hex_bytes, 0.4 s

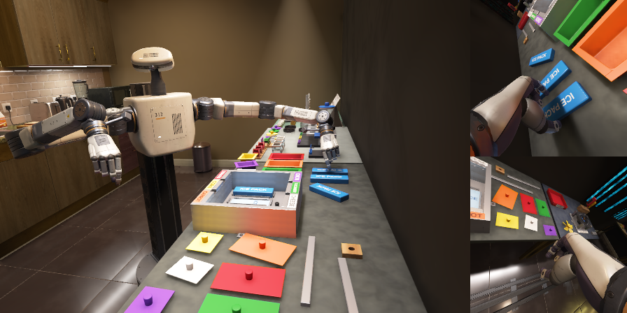R -374 289 845, 0 100 0, 59 0 -81, 13, tips 15 27 124, 15 67 125, 6 44 74, -10 40 66, -21 39 59. L 411 451 1348, 20 98 -6, 28 0 96, 43, tips 15 -7 124, 15 -86 126, 6 -43 74, -10 -40 66, -21 -39 60. Base. Camera 1282, -2 27 96, 100 6 0

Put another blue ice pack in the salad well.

800800800800800800DCC80080080080080080080080080080080080080080080083880991D8008008009F78017CE8007FF8307FF800800800800800800800800800800800800
